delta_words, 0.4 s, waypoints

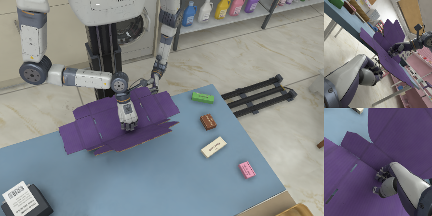R -56 1017 632, -7 98 17, 43 18 -89, 20, tips 15 29 125, 21 63 125, 4 64 125, -12 65 122, -28 67 109. L -13 1069 854, -82 5 -57, -57 0 82, 0, tips 15 -42 124, 21 -51 126, 4 -49 125, -13 -51 122, -28 -53 109. Base. Camera 1856, 7 81 57, 100 -9 0

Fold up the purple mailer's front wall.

R left 1 down 10 away 3 ccw 1 open 2t500500500i501503501m500501500r500500500l500500500 L left 46 up 16 near 26 ccw 1t500497499i499503499m500501500r500500500l500500500 B500500500
